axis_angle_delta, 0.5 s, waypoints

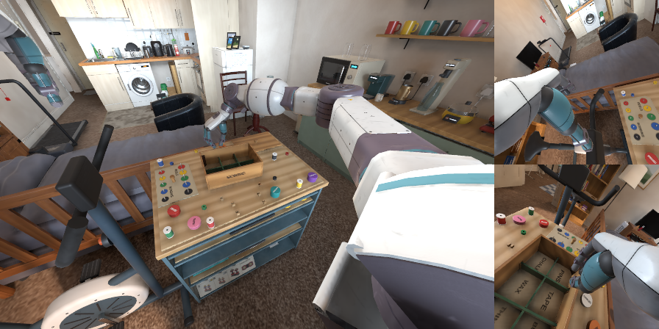R 779 -478 159, -3 5 -100, 39 92 3, 14, tips 22 41 153, 30 75 154, 6 75 154. L 832 -41 491, 0 0 -100, -100 0 0, 119, tips 22 14 152, 30 -130 154, 6 -130 154. Camera 180 -62 620, 52 -56 -64, -73 -68 0

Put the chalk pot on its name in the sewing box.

right position: 0.0 0.0 0.0; gripper: 3.2; thumb: -0.1 -2.2 0.3; index: -0.3 2.6 0.4; middle: 0.1 -1.6 -1.8
left position: 0.0 0.0 0.0
